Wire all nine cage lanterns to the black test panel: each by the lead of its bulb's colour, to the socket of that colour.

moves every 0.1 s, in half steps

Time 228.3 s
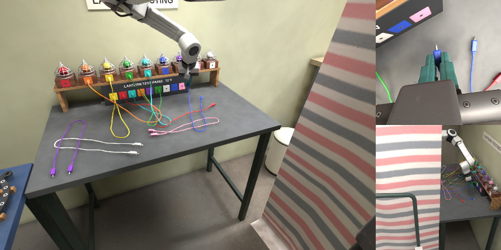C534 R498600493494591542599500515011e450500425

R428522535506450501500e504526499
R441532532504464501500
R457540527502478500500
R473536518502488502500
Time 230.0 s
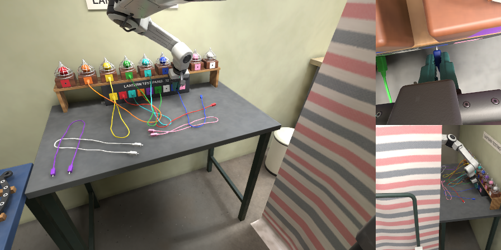C534 R485611503483590541592500539011e453510426

R492498519
R491498521e507496506
R491498521
hold
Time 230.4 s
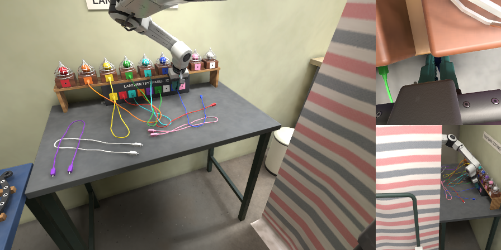C534 R484611504483591538592501539011e454510427

hold
R491500521513500505500
R491498521517500506500
R489498522508500502500
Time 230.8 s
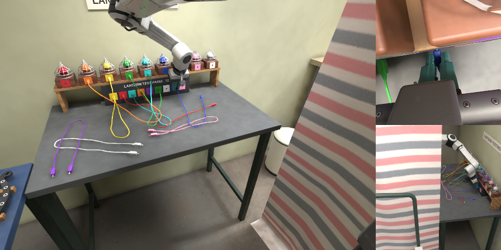C534 R484611504482589542592501539011e454510427

R488498524497500497500
R488498524498500498500
hold
hold
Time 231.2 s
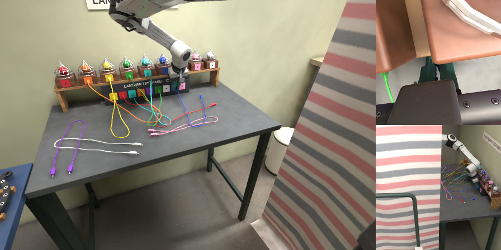C534 R484610504484592537592501539011e454510427

R493500513
R497500503508500502511e500492502
R498500502e500492502
hold
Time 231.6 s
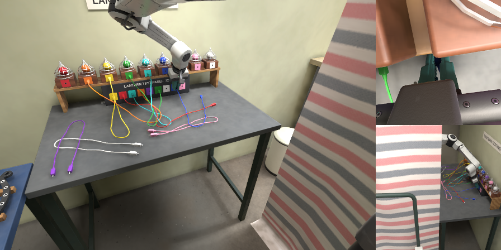C534 R484611504484591539592500539015e454509427

hold
hold
hold
hold
hold
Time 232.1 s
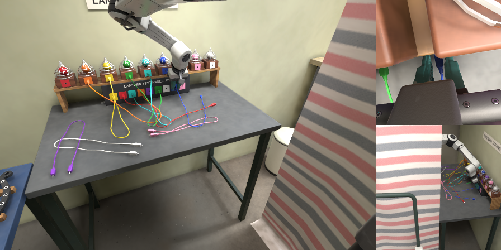C534 R484611505483590540592500539022e454509427

hold
R504482493
R512464482500502500500
R529456464500508500500
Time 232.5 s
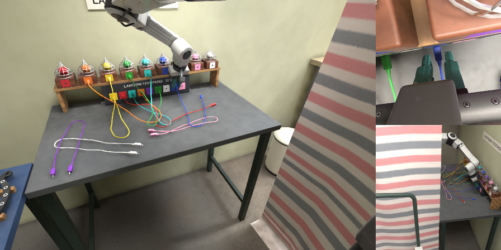C534 R486606502484590540593500538022e452507426

R551460448498518500500e481458494
R579472452496534499500
R600490465494548499500
R608506486494552499500e532502524
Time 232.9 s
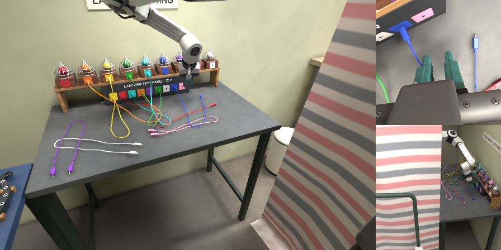C534 R503601493496591540599500511022e451501426

R598516502494550501500e544508531
R577530512496540501500e545522527
R557540513496530499500e539530519
R534540512498520500500
